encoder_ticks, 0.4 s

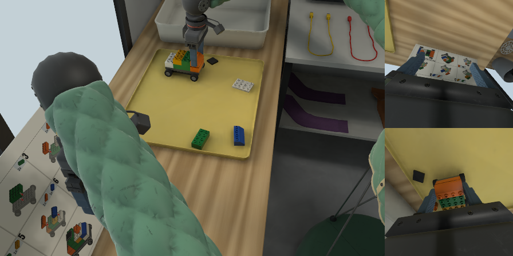R joints 114 59 -112 108 -80 85 -127, 739 -358 78, 0 0 -100, 12 99 0, 62. L joints 119 51 -99 96 109 -101 45, 774 321 288, 0 0 -100, 0 100 0, 110. Torso joints 451. Camera 539 631 780, 15 -67 -73, -98 -20 -3
3340,2722,774,3275,1143,3014,601,62,3398,2631,922,3138,3286,895,2561,110,451

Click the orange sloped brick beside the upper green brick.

3334,2724,773,3275,1139,3011,599,50,3398,2630,922,3137,3286,895,2561,110,450
